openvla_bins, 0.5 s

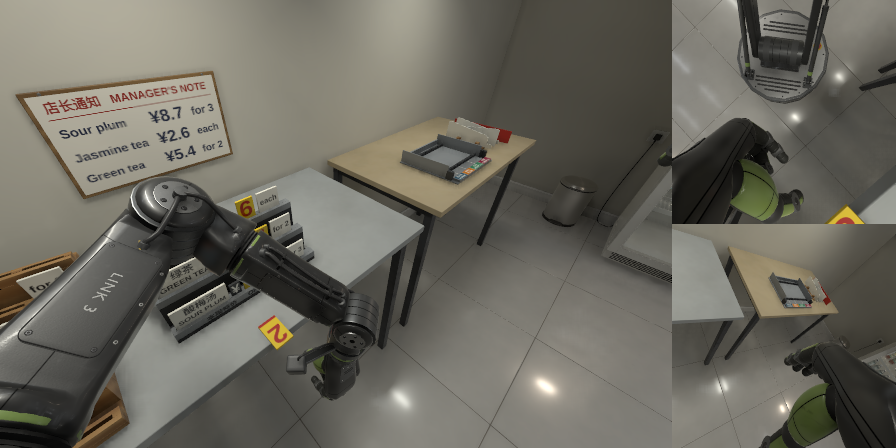R 390 -44 278, 0 80 61, 15 -60 79, 96, tips 15 -12 123, 21 106 124, 4 106 125, -13 107 122, -28 104 102. L -49 295 565, -53 24 82, -33 -94 6, 21, tips 15 -21 125, 15 -72 126, 6 -43 74, -10 -41 66, -21 -39 60. Base. Head 9 37. Camera 610, 0 -79 -61

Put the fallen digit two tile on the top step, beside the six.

128 128 128 128 128 128 255 128 128 128 128 128 128 128 128 128 128 128 128 128 128 128 117 132 146 181 86 147 56 128 128 128 128 128 128 128 128 128 128 128 128 128 128 128 128 128 128 128 128
